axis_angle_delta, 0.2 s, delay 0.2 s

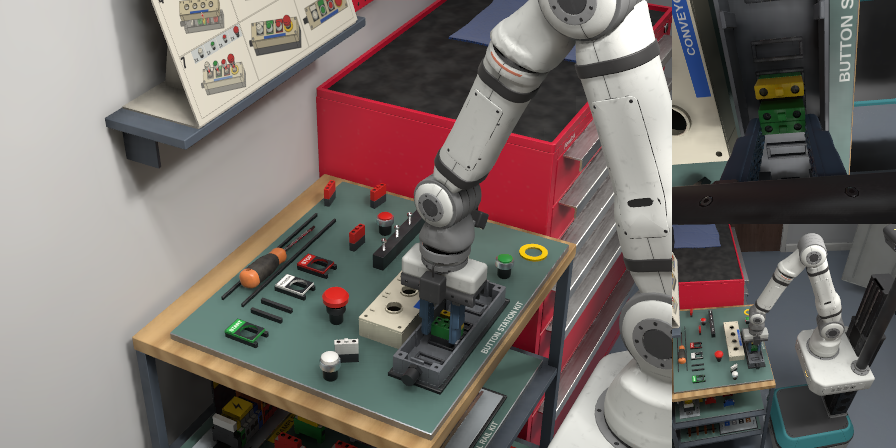R 392 -51 852, 1 1 -100, -100 0 -1, 33. Base. Camera -116 1024 1799, 45 -71 -54, -85 -52 -3

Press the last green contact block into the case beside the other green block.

position: 0.0 0.0 -0.2; gripper: 4.8
